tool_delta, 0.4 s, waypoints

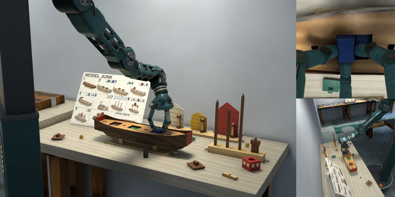R 61 537 1642, -2 100 -2, -49 0 87, 25, tips 0 -22 152, 21 12 152, -15 8 150. Base. Camera 1377, 0 24 97, 100 0 0

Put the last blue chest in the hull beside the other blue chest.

R500500500500500500508t500496500i503501500m497502500 B500500500
